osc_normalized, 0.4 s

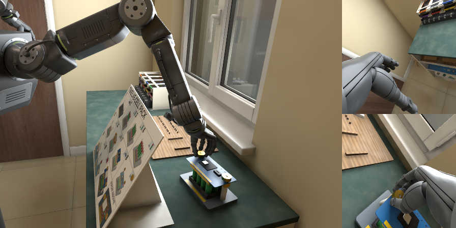R 204 -668 93, 0 0 -100, 87 -49 0, 16, tips 13 27 104, 19 51 105, 2 58 106, -11 49 102, -24 50 92. L 447 229 347, 0 0 -100, -100 0 0, 81, tips 13 10 103, 18 -89 104, 3 -90 105, -11 -90 102, -24 -88 86. Base. Camera -478 -745 500, 90 24 -38, 28 -96 6

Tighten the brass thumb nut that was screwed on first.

[0.004, -0.003, 0.006, 0.000, 0.000, 0.000, 0.52, -0.029, -0.161, 0.060, 0.011, 0.080, 0.024, -0.016, 0.098, 0.032, -0.003, 0.030, 0.005, 0.000, 0.020, 0.000, -0.001, -0.002, 0.001, 0.000, 0.000, 0.000, -1.00, 0.000, 0.000, 0.000, 0.000, 0.000, 0.000, 0.000, 0.000, 0.000, 0.000, 0.000, 0.000, 0.000, 0.000, 0.000, 0.000, -0.001, -0.001]
